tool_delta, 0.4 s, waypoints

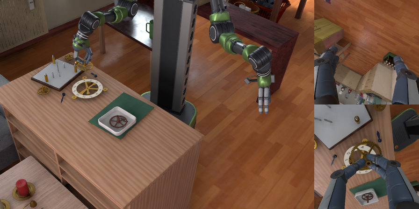R -346 1122 1584, 4 100 4, 81 -6 58, 2, tips 0 -10 144, 12 8 146, -12 9 146. L 524 1015 1151, 18 88 -44, 44 33 84, 126, tips 0 75 145, 12 -74 147, -12 -74 147. Base. Camera 2073, 3 67 74, 100 -4 0

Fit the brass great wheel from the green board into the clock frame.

R499501499500500500498t500504499i500498499m500496498 L499501500500500500500 B486396474
